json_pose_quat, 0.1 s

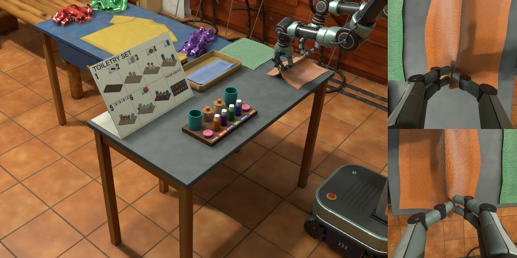R 522 -98 58, 8 26 -96, 100 1 9, 0, tips 0 -7 142, 12 10 145, -12 9 145. L 523 100 58, 8 -27 -96, -100 0 -9, 2, tips 0 8 143, 12 -11 145, -12 -11 146. Base. Camera -449 1777 1117, 54 -59 -60, -74 -68 1
{"right": {"position": [0.522, -0.098, 0.058], "rotation": [0.063, -0.691, -0.709, -0.125], "gripper": 0.000, "thumb": [0.000, -0.007, 0.142], "index": [0.012, 0.010, 0.145], "middle": [-0.012, 0.009, 0.145]}, "left": {"position": [0.523, 0.100, 0.058], "rotation": [0.066, 0.695, -0.705, 0.127], "gripper": 0.002, "thumb": [0.000, 0.008, 0.143], "index": [0.012, -0.011, 0.145], "middle": [-0.012, -0.011, 0.146]}, "base": [0.000, 0.000, 0.000]}

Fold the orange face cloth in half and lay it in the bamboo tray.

{"right": {"position": [0.523, -0.097, 0.073], "rotation": [0.067, -0.692, -0.707, -0.130], "thumb": [0.000, 0.006, 0.135], "index": [0.012, -0.002, 0.140], "middle": [-0.012, -0.001, 0.140]}, "left": {"position": [0.523, 0.100, 0.073], "rotation": [0.071, 0.695, -0.704, 0.131], "gripper": 0.000, "thumb": [0.000, -0.005, 0.136], "index": [0.012, 0.003, 0.139], "middle": [-0.012, 0.002, 0.140]}}
